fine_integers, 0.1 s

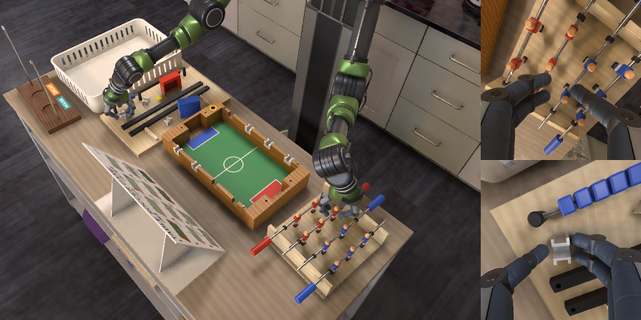R 717 -350 903, -7 -13 -99, -95 32 3, 27, tips 0 -23 145, 12 21 147, -12 21 147. L 537 523 1021, -1 -10 -100, -41 91 -9, 23, tips 0 21 145, 12 -20 147, -12 -20 147. Base. Camera 1176 781 2056, -43 -44 -78, -72 69 1
71723,-34953,90270,17485,-24423,992,2735,0,-2298,14540,1151,2149,14655,-1152,2145,14687,53697,52315,102108,6534,-30421,1499,2347,0,2088,14527,1151,-1969,14671,-1152,-1969,14671,0,0,0

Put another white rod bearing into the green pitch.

71700,-34974,90233,17479,-24422,985,2501,0,-2051,14538,1152,1904,14652,-1151,1851,14685,53691,52310,102109,6534,-30419,1482,2373,0,2067,14590,1151,-2004,14681,-1152,-2004,14681,4,3,0
